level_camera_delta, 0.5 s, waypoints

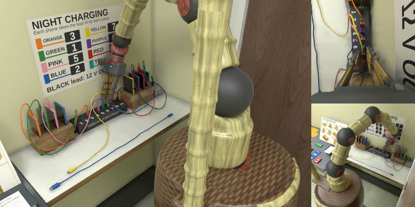R -219 604 1078, -26 94 -21, -72 -5 69, 24. Base. Camera 695, 0 51 86, 100 0 0

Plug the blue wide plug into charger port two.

R507404463500501500503 B501500500
